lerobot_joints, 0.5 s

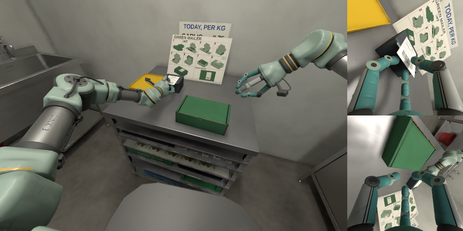R joints 99 38 -83 65 -87 93 101, 631 -168 1018, 12 63 -77, 14 75 64, 32, tips 0 -22 146, 22 12 146, -22 13 146. L joints 95 29 -123 78 5 -44 -47, 803 190 921, 97 -13 -21, 20 -3 98, 30, tips 0 23 147, 20 -12 146, -20 -11 146. Torso joints 259. Base. Head 11 41. Camera 109 16 1302, 73 15 -66, 20 -98 0
{"right_j1.pos": 98.5, "right_j2.pos": 37.5, "right_j3.pos": -82.5, "right_j4.pos": 65.0, "right_j5.pos": -86.7, "right_j6.pos": 93.5, "right_j7.pos": 101.3, "right_grip.pos": 23, "right_thumb_x.pos": 0.0, "right_thumb_y.pos": -21.8, "right_thumb_z.pos": 146.4, "right_index_x.pos": 21.6, "right_index_y.pos": 12.3, "right_index_z.pos": 146.5, "right_middle_x.pos": -21.9, "right_middle_y.pos": 12.9, "right_middle_z.pos": 146.4, "left_j1.pos": 95.2, "left_j2.pos": 29.3, "left_j3.pos": -122.5, "left_j4.pos": 77.9, "left_j5.pos": 5.0, "left_j6.pos": -44.1, "left_j7.pos": -47.3, "left_grip.pos": 21, "left_thumb_x.pos": 0.0, "left_thumb_y.pos": 22.9, "left_thumb_z.pos": 146.7, "left_index_x.pos": 20.1, "left_index_y.pos": -11.7, "left_index_z.pos": 146.4, "left_middle_x.pos": -19.7, "left_middle_y.pos": -11.3, "left_middle_z.pos": 146.3, "t1.pos": 259.4, "forward.pos": 0.0, "left.pos": 0.0, "turn_left.pos": 0.0, "pan.pos": 11.4, "tilt.pos": 41.4}

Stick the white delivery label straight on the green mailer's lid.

{"right_j1.pos": 98.5, "right_j2.pos": 37.6, "right_j3.pos": -82.5, "right_j4.pos": 65.0, "right_j5.pos": -86.7, "right_j6.pos": 93.5, "right_j7.pos": 101.3, "right_grip.pos": 12, "right_thumb_x.pos": 0.0, "right_thumb_y.pos": -14.1, "right_thumb_z.pos": 146.4, "right_index_x.pos": 14.3, "right_index_y.pos": 8.5, "right_index_z.pos": 146.5, "right_middle_x.pos": -14.5, "right_middle_y.pos": 8.7, "right_middle_z.pos": 146.4, "left_j1.pos": 95.2, "left_j2.pos": 29.4, "left_j3.pos": -122.5, "left_j4.pos": 77.9, "left_j5.pos": 5.0, "left_j6.pos": -44.2, "left_j7.pos": -47.3, "left_grip.pos": 21, "left_thumb_x.pos": 0.0, "left_thumb_y.pos": 23.4, "left_thumb_z.pos": 146.8, "left_index_x.pos": 20.3, "left_index_y.pos": -11.9, "left_index_z.pos": 146.5, "left_middle_x.pos": -20.1, "left_middle_y.pos": -11.6, "left_middle_z.pos": 146.7, "t1.pos": 259.4, "forward.pos": 0.1, "left.pos": 0.1, "turn_left.pos": 0.0, "pan.pos": 11.4, "tilt.pos": 41.4}
